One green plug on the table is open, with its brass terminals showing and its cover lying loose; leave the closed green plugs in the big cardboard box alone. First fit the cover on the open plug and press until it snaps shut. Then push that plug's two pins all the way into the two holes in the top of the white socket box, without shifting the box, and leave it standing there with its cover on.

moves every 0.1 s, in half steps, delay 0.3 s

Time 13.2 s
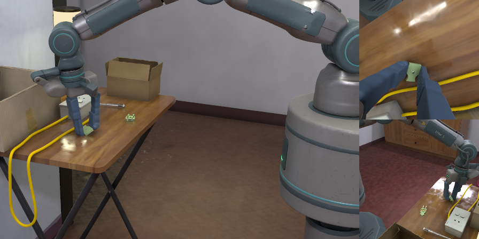C520 R440625564513599509417516447024e518520564

R502490501
R503482503
R511468512498506506500
R522462525495512509500
R538466550493522519500
R552478573490532526500
R566484590489540532500
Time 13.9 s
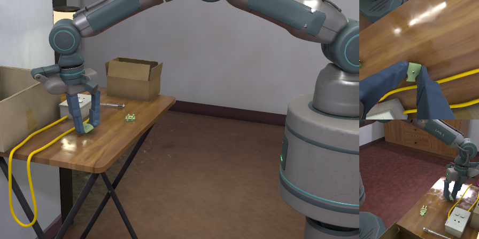C520 R441622565513599508416515448024e520517564

R571486595488544534500
R569492593488544534500
R565496587489540530500
R556502574491530524500
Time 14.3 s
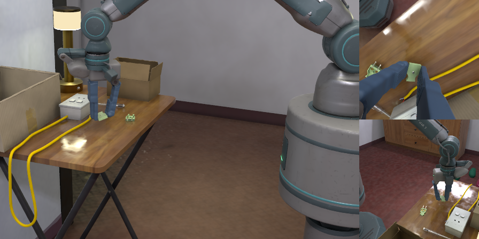C520 R450617578496600501406497466024e531497573

R545508561493522517500
R530510540495514511500
R516508523498508506500
R508504509
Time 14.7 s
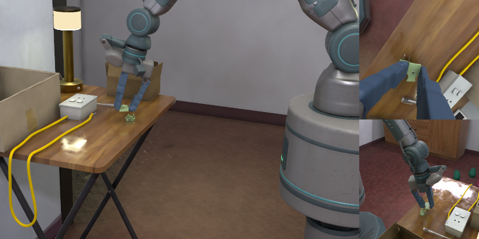C520 R463617595474597497404474494024e544484584

hold
hold
hold
hold
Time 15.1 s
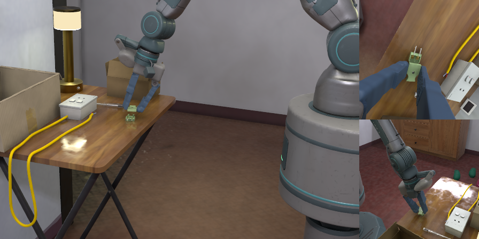C520 R467619601469595497405469501024e546483587

hold
R501498498
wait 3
R500498492
R499500483
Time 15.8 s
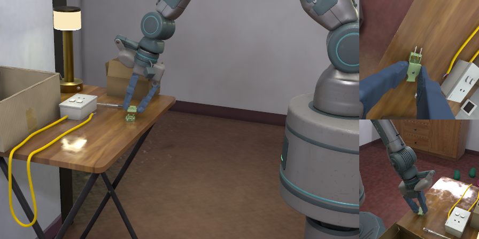C520 R467619601469595497405469501024e546483587

R498504477498500501500
R500504477
R501504484
R500502492
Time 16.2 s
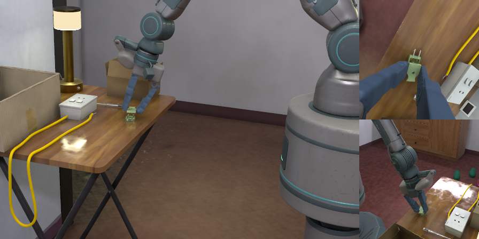C520 R467619598469595497405469501024e545483586

R500502500
R499500502
R499500502
R501502502
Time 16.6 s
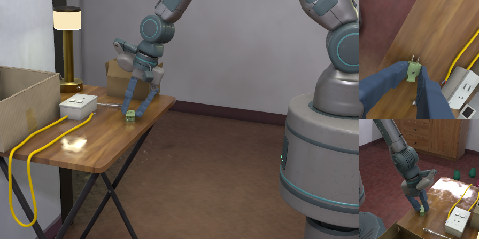C520 R467620596469595496405469502024e544484585

R501502502
hold
hold
hold
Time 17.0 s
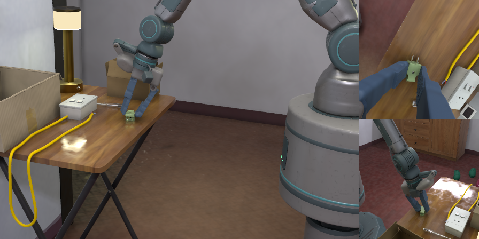C520 R466621596469595496405469502024e544484585

R502500501
hold
R501506502
R502510501502500499500
R502512501
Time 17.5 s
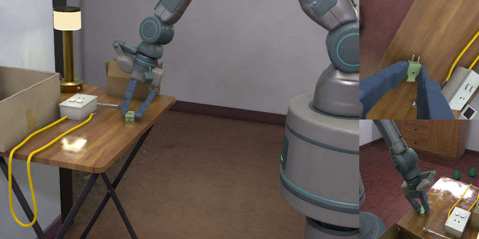C520 R466622596469595496405469502024e544484586

R502516501502500501500
R502516501
hold
hold
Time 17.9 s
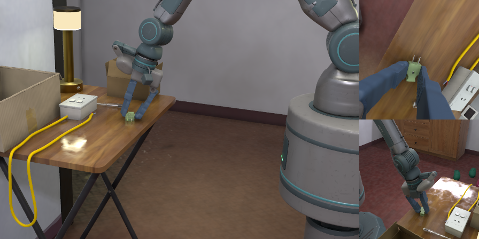C520 R466622596469595498405469501024e543485585

R502514499500496500500
R502510499502490501500
R503508497502478501500
R504506495500462500500
R504506495500450500500
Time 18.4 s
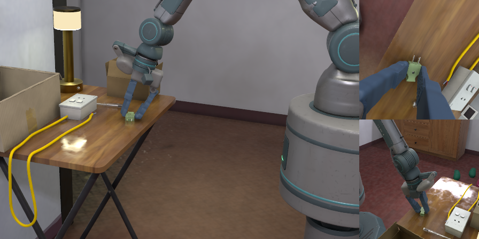C520 R466622596469595498405469501024e543485585

R505506495499444502500
R505506495499444502500
R505506495500442500500
R505506495502442501500
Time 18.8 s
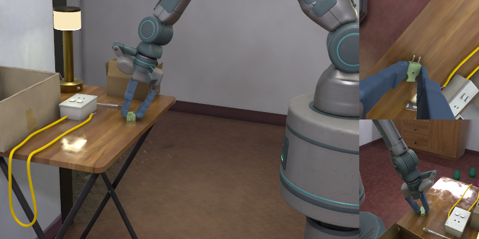C520 R467622596471595491407469479024e543486587

R505506495499442502500
R506506493499444502500
R507506496500444500500
R507506496500442500500
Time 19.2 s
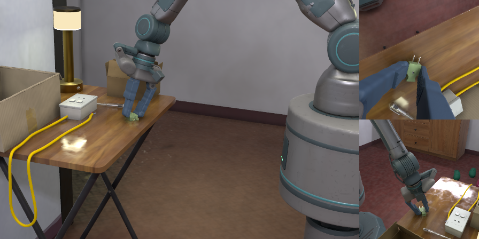C520 R467622595476595481422469445024e542487590

R507506496500442500500
R509506496500442500500
R509506496500442500500
R511506499500442500500
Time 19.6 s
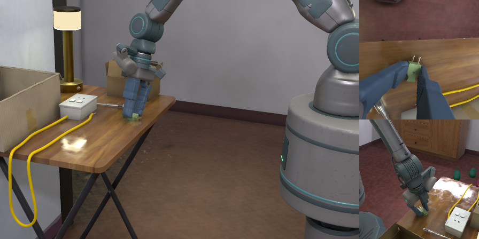C520 R468622594485595473449469420024e540490593

R511506499500442500500
R511506499500444500500
R509506498500444500500
R508506500500444500500
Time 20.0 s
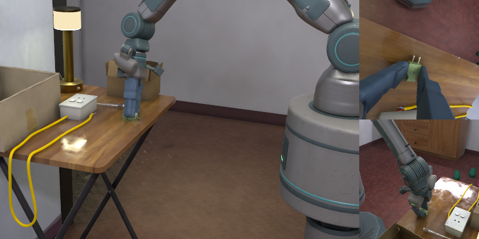C520 R469622594497595469484469406024e537494594

R510506501500444500500
R510506501502442501500
R510506503502442501500
R508506502501442498500
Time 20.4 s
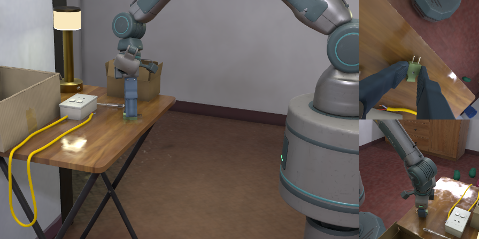C520 R471622594508595470520469407024e534497593

R507506504501442498500
R507506504502444501500
R507506504502448501500
R508506502500458500500
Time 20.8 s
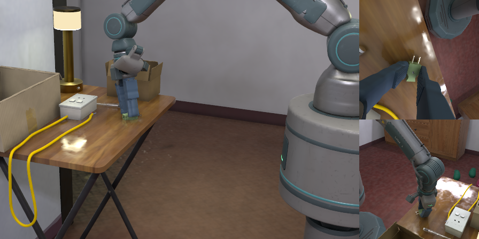C520 R472622595519595475554469422024e531501592

R508506502500468500500
R506506502500482500500
hold
hold
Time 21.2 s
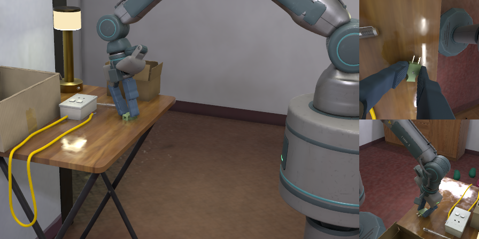C520 R472622596526595483578469445024e529503589

hold
R502506499
R502504499
R502504499500500500510
R501504498500500500508
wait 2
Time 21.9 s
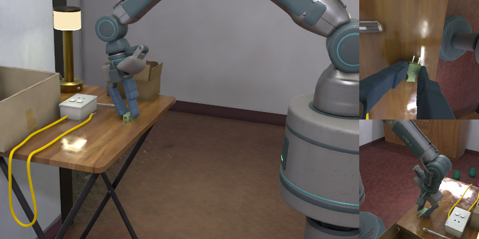C520 R472622596528595485582469452024e529503589

R504498499
R504490499
R504482499502500499500
R504470499514498494500
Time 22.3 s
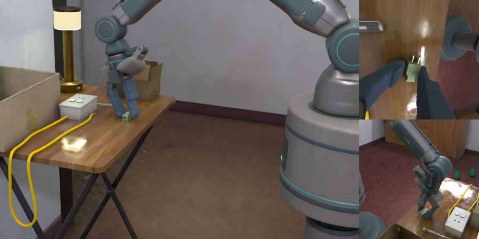C520 R472623596527595486582469452032e529503589

R505464497528496489500
R501470496545494482500
R501478498559492477500
R501488496567492476500
